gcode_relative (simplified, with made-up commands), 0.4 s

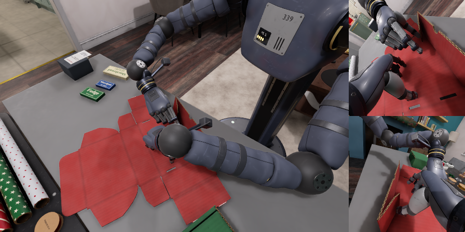R 473 -22 46, -30 39 -87, 19 92 34, 49, tips 16 3 124, 15 91 126, 6 44 75, -10 40 66, -21 39 59. L 552 46 16, 1 0 -100, -5 100 0, 54, tips 15 0 124, 15 -94 125, 6 -43 75, -10 -40 66, -21 -39 60. Base. Camera 644 337 526, -28 -59 -75, -88 47 -5

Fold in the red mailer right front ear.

T1 G91 G1 X19.9 Y-45.0 Z2.0 A-1.7 B-7.7 C1.3 S49.9
T2 G91 G1 X0.0 Y0.0 Z0.0 A0.0 B0.0 C0.0 S38.7
T2 M100 (index) 0.5 1.2 0.4
